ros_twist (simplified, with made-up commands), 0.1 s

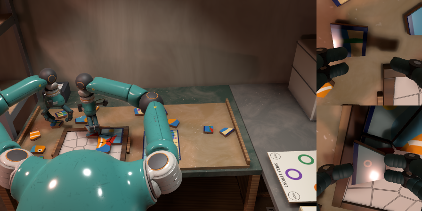R 515 115 63, 0 1 -100, -89 -45 -1, 38, tips 0 -29 130, 12 26 131, -12 26 131. L 574 290 55, -1 -1 -100, -3 -100 1, 53, tips 0 36 133, 12 -35 133, -12 -35 134. Base. Camera -572 -308 900, 83 9 -55, 9 -100 -4

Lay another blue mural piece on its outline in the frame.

right_twist: {linear: {x: -0.025, y: 0.140, z: -0.002}, angular: {x: 0.02, y: 0.02, z: -0.47}}
right_gripper: {position: 0.023}
right_thumb: {thumb_x: 0.000, thumb_y: 0.000, thumb_z: 0.000}
right_index: {index_x: 0.000, index_y: 0.000, index_z: 0.000}
right_middle: {middle_x: 0.000, middle_y: 0.000, middle_z: 0.000}
left_twist: {linear: {x: 0.030, y: 0.078, z: -0.031}, angular: {x: 0.03, y: -0.02, z: 0.05}}
left_gripper: {position: 0.053}
left_thumb: {thumb_x: 0.000, thumb_y: 0.000, thumb_z: 0.000}
left_index: {index_x: 0.000, index_y: 0.000, index_z: 0.000}
left_middle: {middle_x: 0.000, middle_y: 0.000, middle_z: 0.000}
cmd_vel: {linear: {x: 0.000, y: 0.000}, angular: {z: 0.00}}
